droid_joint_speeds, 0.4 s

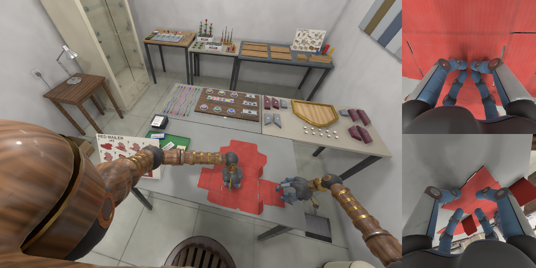R joints 63 48 -97 65 85 -69 -98, 620 -325 39, -6 51 -86, -12 85 51, 53, tips 0 -38 180, 35 0 179, 0 35 179, -35 0 179. L joints 32 44 -104 82 49 -64 23, 576 -22 23, 2 -20 -98, -79 60 -14, 19, tips 0 18 178, 20 0 179, 0 -20 179, -19 1 178. Torso joints 610. Base. Camera 106 25 1030, 60 23 -76, 36 -93 0

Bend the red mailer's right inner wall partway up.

[0.01, -0.02, 0.11, -0.05, 0.18, -0.14, -0.14, 0.79, 0.000, 0.004, -0.002, 0.000, 0.000, 0.000, 0.000, 0.000, 0.000, 0.000, 0.000, 0.000, 0.00, 0.00, 0.00, 0.00, 0.00, 0.00, 0.00, 0.82, 0.000, 0.000, 0.000, 0.000, 0.000, 0.000, 0.000, 0.000, 0.000, -0.003, -0.002, 0.003, 0.000, 0.000, 0.000, 0.000]
